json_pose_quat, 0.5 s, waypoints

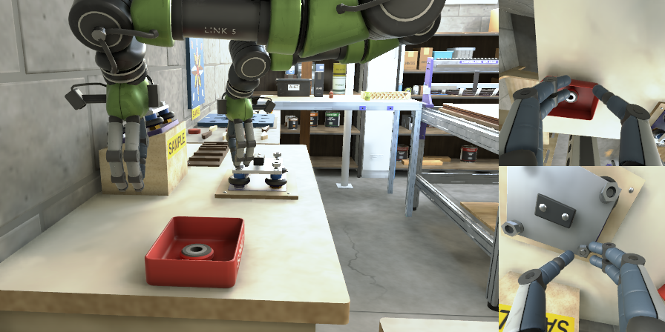R 551 5 76, -1 0 -100, -69 72 1, 22, tips 0 -20 145, 12 19 147, -12 19 146. L 562 367 125, 0 0 -100, 38 -93 0, 32, tips 0 25 145, 12 -25 146, -12 -25 147. Base. Camera 176 871 291, 36 -90 -24, -93 -37 0
{"right": {"position": [0.551, 0.005, 0.076], "rotation": [0.004, 0.372, -0.928, -0.003], "gripper": 0.022, "thumb": [0.000, -0.020, 0.145], "index": [0.012, 0.019, 0.147], "middle": [-0.012, 0.019, 0.146]}, "left": {"position": [0.562, 0.367, 0.125], "rotation": [0.002, 0.982, 0.191, 0.000], "gripper": 0.032, "thumb": [0.000, 0.025, 0.145], "index": [0.012, -0.025, 0.146], "middle": [-0.012, -0.025, 0.147]}, "base": [0.000, 0.000, 0.000]}

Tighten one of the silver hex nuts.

{"right": {"position": [0.551, 0.005, 0.077], "rotation": [0.001, 0.536, -0.844, 0.001], "index": [0.012, 0.019, 0.146]}, "left": {"position": [0.562, 0.366, 0.126], "middle": [-0.012, -0.025, 0.146]}}
